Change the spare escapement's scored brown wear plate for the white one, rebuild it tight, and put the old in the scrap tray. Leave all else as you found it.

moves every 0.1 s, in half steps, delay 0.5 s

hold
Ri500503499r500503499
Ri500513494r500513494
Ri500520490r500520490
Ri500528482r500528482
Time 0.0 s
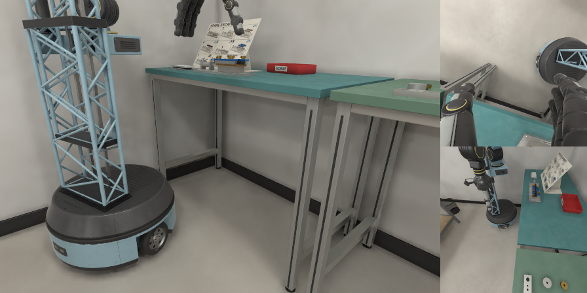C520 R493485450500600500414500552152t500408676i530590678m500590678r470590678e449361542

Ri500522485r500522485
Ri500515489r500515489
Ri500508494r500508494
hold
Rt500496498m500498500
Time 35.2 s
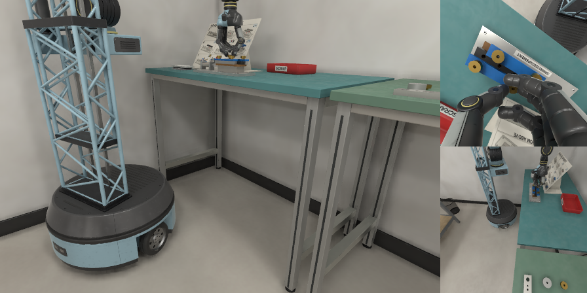C520 R512500574500600500402500521015t500479676i530491661m500518679r470483649e437356528

Rt500482498m500511499
Rt500485498m500510499
Rt500499500m500502500
Rt500506501m500498500
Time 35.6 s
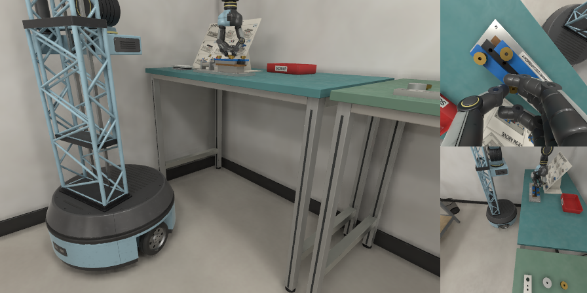C520 R512500574500600500401500515017t500479676i530491661m500518679r470483649e437356528

Rt500509501
hold
hold
Rt500502500
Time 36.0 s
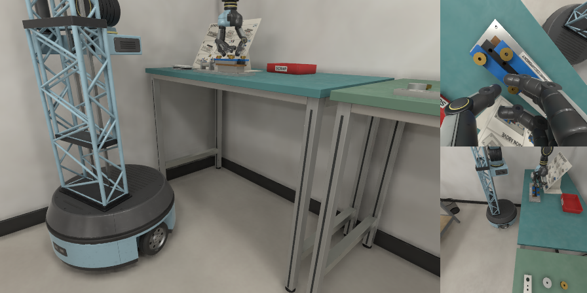C520 R512501574500600500401500515045t500462675i530491661m500530678r470483649e438356528

hold
hold
R500498500500514500500
R500496500500532500500e496496508
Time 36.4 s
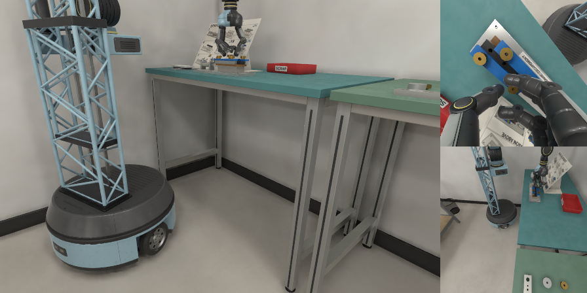C520 R512501574500600500401500515033t500471676i530491661m500527678r470483649e438356528

R500496500500560500500
R500496498500586500500
R500496500500600500500
R498498502500600500500
R500500500500598502500
R500500500500598502500
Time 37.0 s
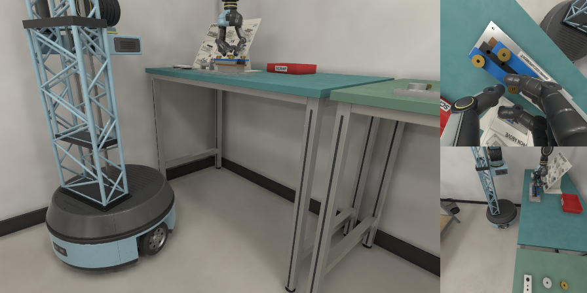C520 R512500574500600500405500530033t500471676i530491661m500527678r470483649e437355530

R500500500500598500500
R500498500500598500500
R500500500500600500500e495494532
R500500500500600500500
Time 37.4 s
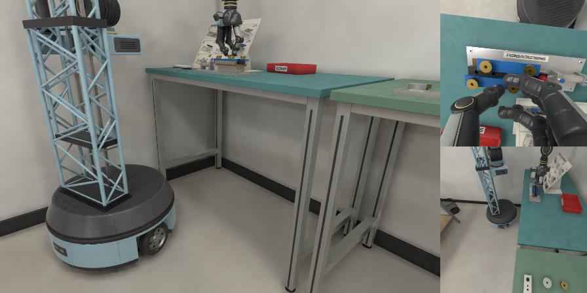C520 R512500574500600500440500580033t500471676i530491661m500527678r470483649e435352538

R498500500500598500500
R500498500500598500500
R500500500500598500500
R500508500500598500500
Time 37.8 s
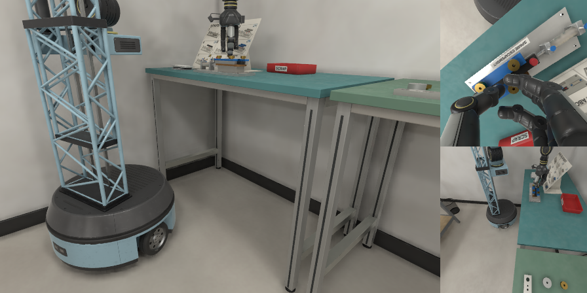C520 R512500574500600500516500599033t500471676i530491661m500527678r470483649e434350548

R500516500500596500500
R500516500500570500500
R500508500500532500500
hold
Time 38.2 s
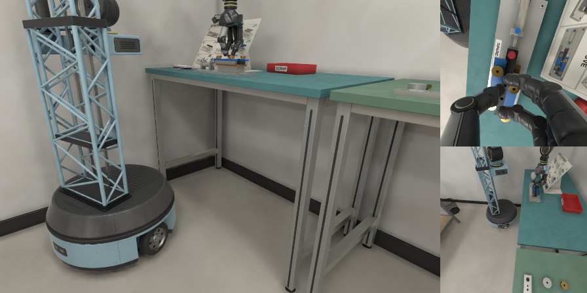C520 R512500574500600500571500570033t500471676i530491661m500527678r470483649e433349553

Rt500497501
Rm500496500
Rt500508501m500492500
Rt500510501
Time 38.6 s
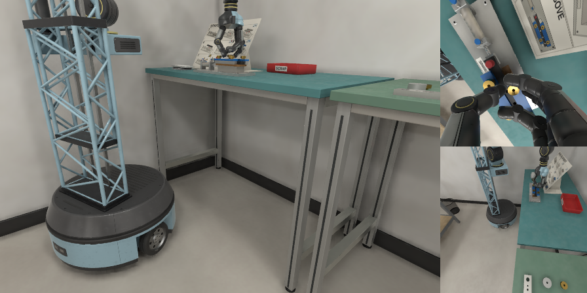C520 R513502574500600500599500514031t500472675i530491661m500527678r470483649e433350560

hold
Rt500507500m500494499
R500502500m500491498
Rm500487497
Rm500484496
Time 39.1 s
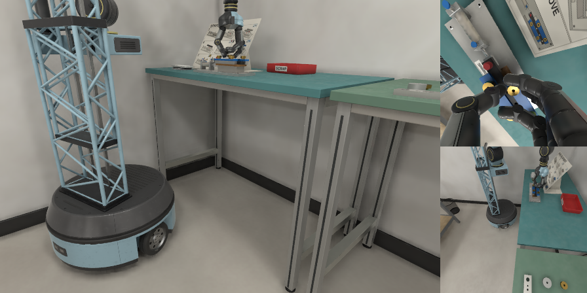C520 R513502574500600500599500510024t500475676i530491661m500523678r470483649e433350560

Rm500482494
Rm500480493
Rm500480492
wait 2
R498502500500464500500e505500482
R498502500500428500500
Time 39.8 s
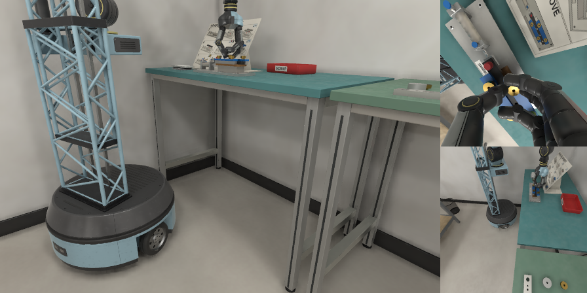C520 R513502574500600500599500511020t500477678i530491661m500520679r470483649e433350560

R498502500500410500500
R498502500500408500500
R498502500500408500500
R498502500500410500500
R498502500500410500500e505506462
R498502500500414500500
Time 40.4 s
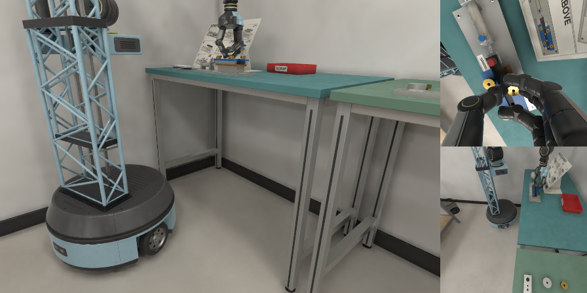C520 R513502574500600500594500534020t500477678i530491661m500520679r470483649e434350557

R498502498500444500500
hold
R498502500500496500500
hold
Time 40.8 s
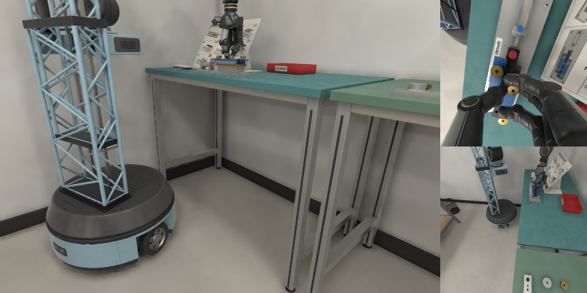C520 R513502574500600500554500584020t500476678i530491661m500519679r470483649e435350551

hold
R500500500
hold
R500498500
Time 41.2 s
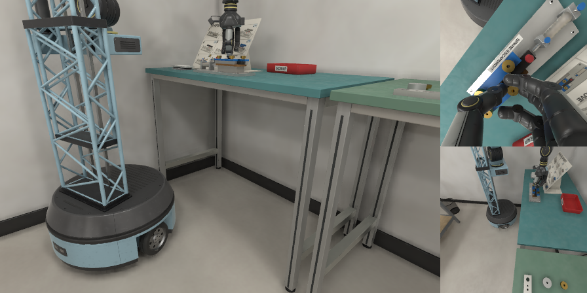C520 R513502574500600500517500599020t500476678i530491661m500519679r470483649e435351546

hold
R500496500
R500494500
R500490500
R500488500
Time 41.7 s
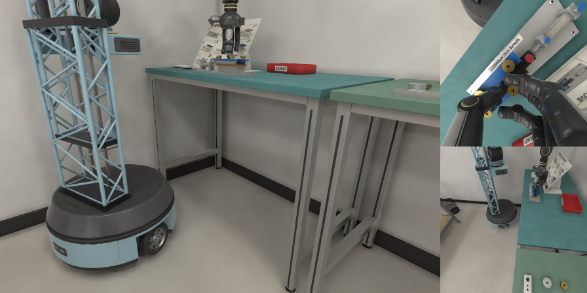C520 R513502574500600500517500599020t500476678i530491661m500519679r470483649e435351546

R500486500
R500484500
R498484500
R498486500
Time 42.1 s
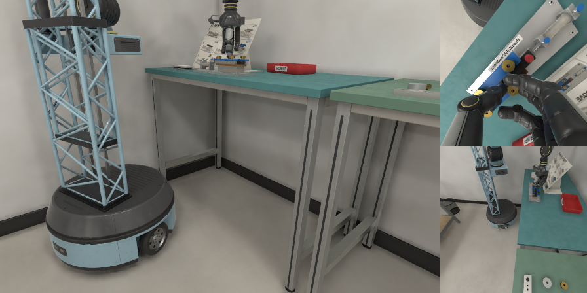C520 R513501574500600500517500599020t500475679i530491661m500518678r470483649e434351546

R500490500
R502494500
hold
hold
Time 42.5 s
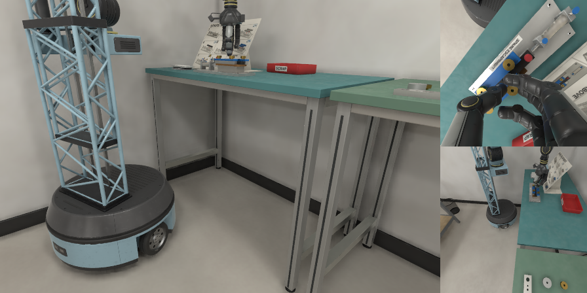C520 R513498574500600500516500599020t500475679i530491661m500518678r470483649e432350546

R508492498500508500500
R518486495500522500500
R541488488500554500500
R561496484500584502500
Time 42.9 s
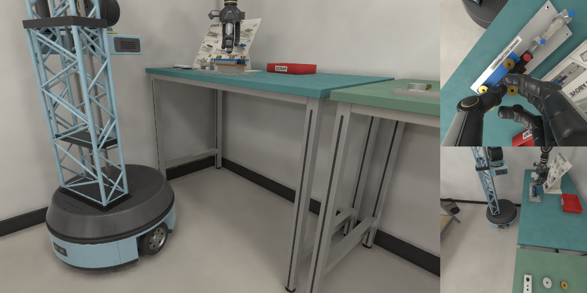C520 R513496574500600500516500599020t500475679i530491661m500518678r470483649e432349546

R573500481500600502500e543524520
R575500481500604500500e543526522
R573498479500606498500e541526526
R573500481500606500500e543528530
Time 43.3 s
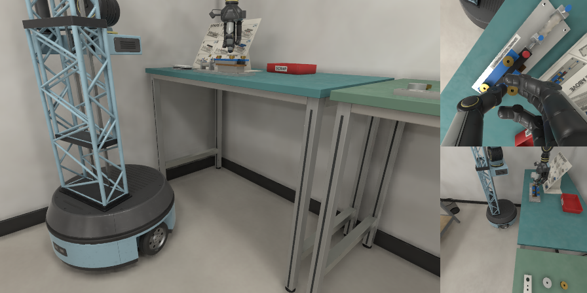C520 R515494573500600500528500596020t500475679i530491661m500518678r470483649e433350548

R573500481498604500500e543530530
R573500481498600498500
R571500481498598498500
R569500481500600498500
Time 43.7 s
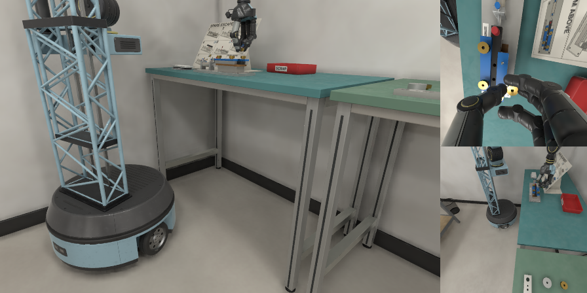C520 R528494570499600500579500562020t500475679i530491661m500518678r470483649e440354551

R569504481500600498500
R569512483500600498500
R565524484500594500500
R555550486500574500500
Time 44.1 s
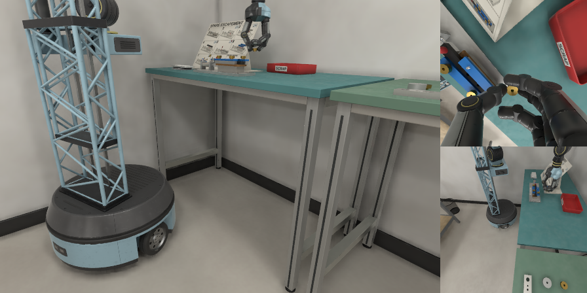C520 R544494566499600500600501491020t500475679i530491661m500518678r470483649e449360557

R543572488498550498500
R524588493498524498500
R508588496e532540497
R498568498
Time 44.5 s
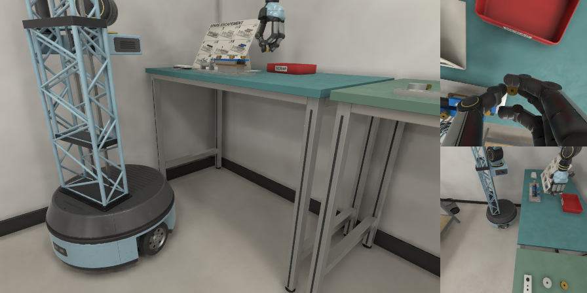C520 R558495562499600500569501427020t500475679i530491661m500518678r470483649e458368564

R498542498
R498520502
R498510502
hold
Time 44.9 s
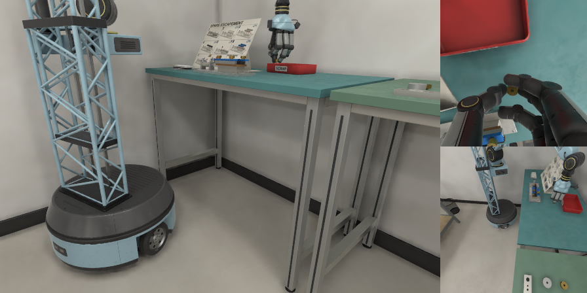C520 R567508559499600500535500406020t500475679i530491661m500518678r470483649e469381568

hold
Rt500487499m500513500
Rt500479498m500511499
Rm500510498
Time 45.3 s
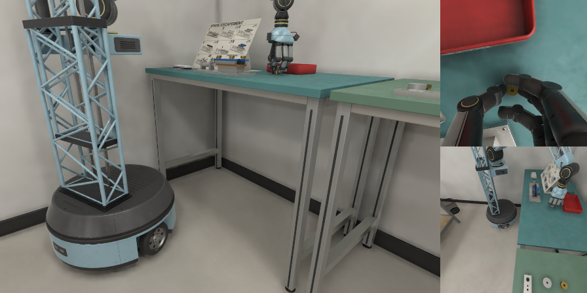C520 R567519559499600500535500406020t500475679i530491661m500518678r470483649e472385567

R500500500t500490499m500509500
Rt500504499m500503501
Rt500510499m500501501
Rt500511499m500498501
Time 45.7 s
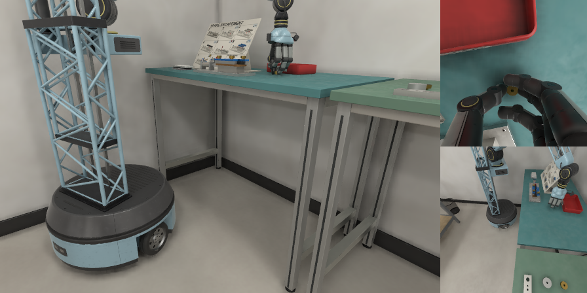C520 R567519559500600500535500406026t500471678i530491661m500520678r470483649e472385567

hold
hold
hold
Rt500502500
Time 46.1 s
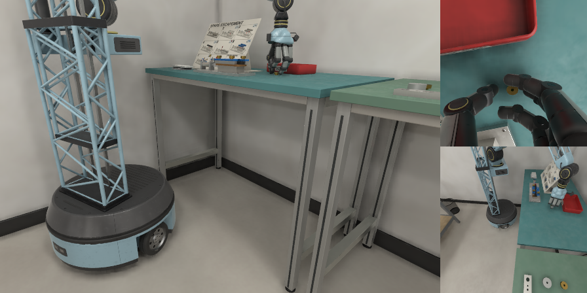C520 R567519559500600500535500406050t500458677i530491661m500530677r470483649e472385567

hold
hold
R500498500
R500494500
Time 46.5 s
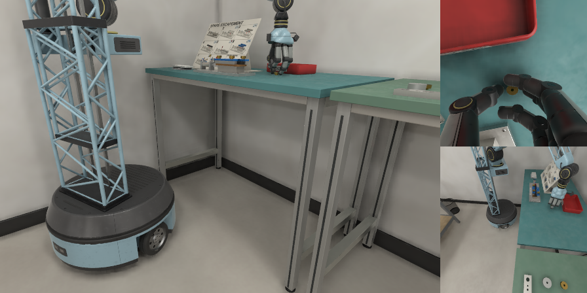C520 R567519559500600500535500406037t500469676i530491661m500529678r470483649e472385567

R500482500
R500472500
R500466500
R500468500
R500480500
hold
R500500500
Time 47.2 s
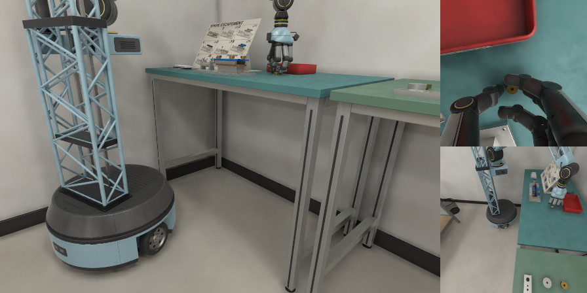C520 R567517559500600500535500406036t500469676i530491661m500529678r470483649e471384567

hold
R500496500t500501500i500537520m500499500r500530524
R500486500i500624503r500613526
R498470500i500619499r500628511
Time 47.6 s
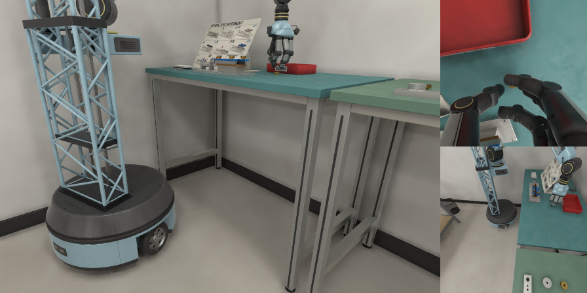C520 R567512559500600500535500406036t500469676i530491661m500529678r470483649e470382567

R496440500m500499500
R488416500500506500500
R464414497500534500500i500516489r500516490
R436428496500564500500i500512491r500513490
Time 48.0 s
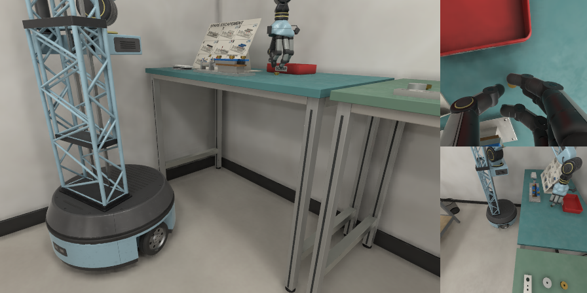C520 R567511559500600500535500406035t500470676i530528682m500528678r470512675e469381567

R416456495500586500500r500511492
R406480494500596502500r500508493e435446528
R402496494502598502500i500501499
R402500494500598502500r500501499
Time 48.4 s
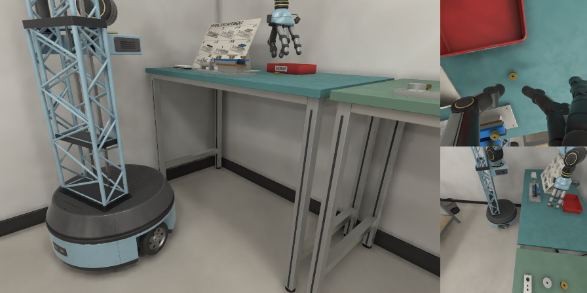C520 R566498559500600500532500405034t500470676i530613666m500527678r470612666e465376568

R404504494500596502500
R408510494500588502500i500502498
R432518493500562502500
R466526497498528502500
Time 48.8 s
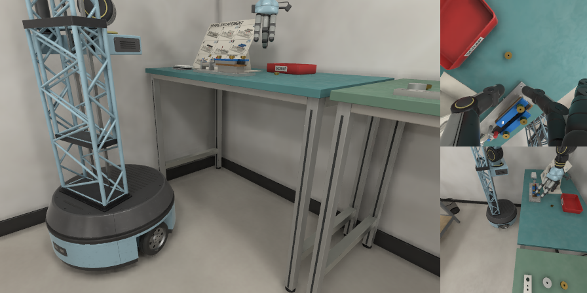C520 R548490558501600500470500405034t500470676i530624658m500527678r470624658e451363573

R492528500
R500520500500500502500
R498510500
R498506500
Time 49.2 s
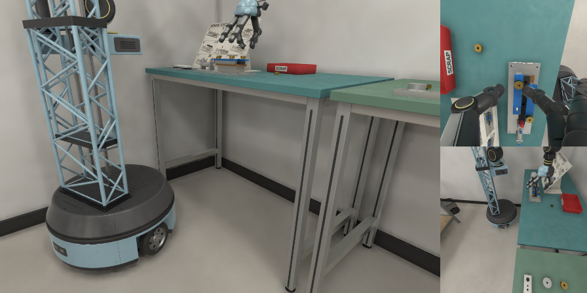C520 R529492556501600501418501443034t500470676i530623658m500527678r470625657e439355579

hold
R500502500
R500500500
hold
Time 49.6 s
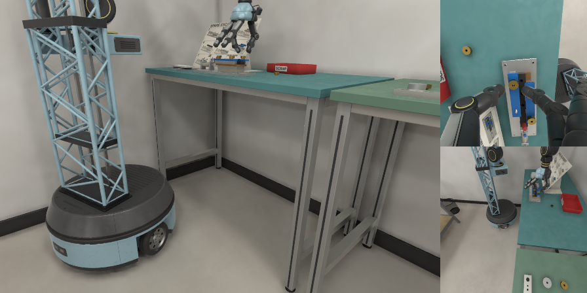C520 R527496556500600500414500449034t500470676i530623659m500527678r470625657e439356581

Rt500501500i500502498m500499500
R500504500t500503499m500497499
R500514498t500508498i500499500m500489497r500496504
R502520498t500503499i500502498m500496499r500500501
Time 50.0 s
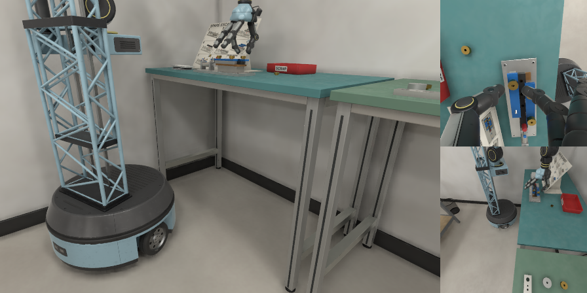C520 R527497556500600500414500449034t500470676i530623659m500527678r470625657e439356581

R500522498t500507498i500499500m500490497r500495504
R500516500t500498501i500505496m500505502r500501498
R500508500r500503497
Ri500508493m500508502r500503497
Ri500505496m500504501
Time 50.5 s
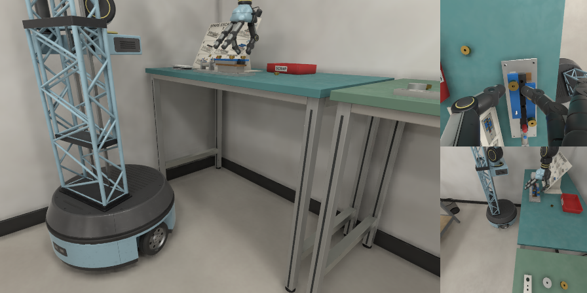C520 R527499556500600500414500449025t500474675i530620661m500522677r470624658e441357581

Rt500501500m500498500r500505495
Rt500506500i500502498m500493500r500508493
Rr500508493
Rr500507493
